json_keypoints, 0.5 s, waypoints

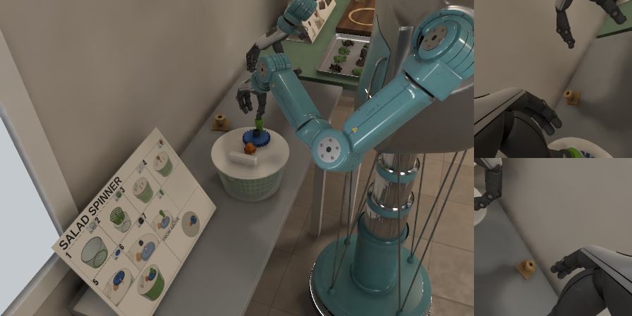R 393 -251 217, 0 0 -100, 100 0 0, 94, tips 15 -8 124, 24 101 126, 6 101 125. L 436 -34 198, -1 0 -100, -71 71 1, 31, tips 15 -24 124, 24 -70 125, 6 -70 126. Base. Camera 371 1077 1006, 8 -74 -66, -100 -6 -6
{"right": {"points": [393.8, -250.3, 337.2, 336.4, -250.9, 217.5, 450.3, -250.7, 217.0], "thumb": [15.4, -7.6, 124.4], "index": [23.8, 101.2, 125.8], "middle": [6.3, 101.5, 125.3]}, "left": {"points": [436.6, -34.6, 317.8, 417.5, -16.1, 198.0, 453.6, -52.3, 197.6], "thumb": [14.6, -23.8, 123.8], "index": [23.9, -69.8, 125.2], "middle": [6.4, -70.0, 125.6]}, "base": [0.0, 0.0, 0.000]}

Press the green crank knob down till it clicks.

{"right": {"points": [395.4, -250.7, 337.0, 338.0, -251.2, 217.3, 451.7, -251.1, 216.8], "thumb": [15.6, -6.8, 124.7], "index": [23.7, 101.1, 126.0], "middle": [6.2, 101.8, 125.2]}, "left": {"points": [433.3, -29.8, 360.4, 408.7, -5.8, 240.5, 457.0, -54.0, 240.4], "thumb": [15.4, -13.5, 124.4], "index": [23.9, -80.0, 125.2], "middle": [6.4, -80.2, 125.0]}, "base": [0.1, 0.0, 0.000]}
